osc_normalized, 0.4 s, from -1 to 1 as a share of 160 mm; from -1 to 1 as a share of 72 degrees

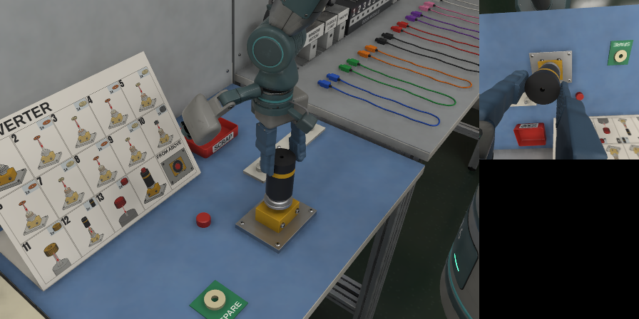R 516 -38 164, 0 0 -100, 62 78 0, 53. Base. Camera 334 632 748, 26 -73 -64, -94 -34 1

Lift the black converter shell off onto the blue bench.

[-0.007, -0.001, 0.377, 0.000, 0.000, 0.000, 0.02, 0.000, 0.000, 0.000]
